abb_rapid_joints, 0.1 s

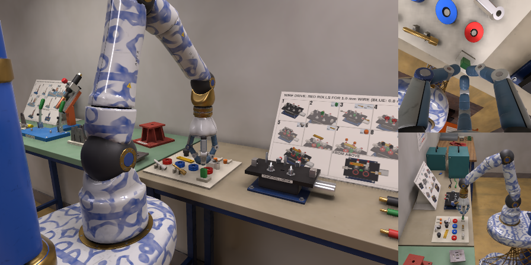R joints -3 11 -6 124 2 46 82, 413 -12 67, -1 1 -100, 7 -100 -1, 11, tips 0 -17 144, 10 6 142, -10 6 142. Torso joints 503. Base. Camera -300 -450 389, 82 52 -26, 53 -85 -2
MoveAbsJ [-3.4,10.8,-6.1,123.7,2.0,46.0,82.2], vmax, fine, tool0;
g_MoveTo 11.1;
Set_thumb [0.0,-17.2,144.0];
Set_index [10.3,5.6,142.2];
Set_middle [-10.3,5.6,142.2];
Set_torso [502.9];
Set_base [0.0,0.0,0.0];

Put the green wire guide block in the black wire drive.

MoveAbsJ [-3.4,11.3,-6.1,124.0,2.1,45.1,82.1], vmax, fine, tool0;
g_MoveTo 29.8;
Set_thumb [0.0,-23.1,146.9];
Set_index [20.1,11.2,146.5];
Set_middle [-20.1,11.2,146.5];
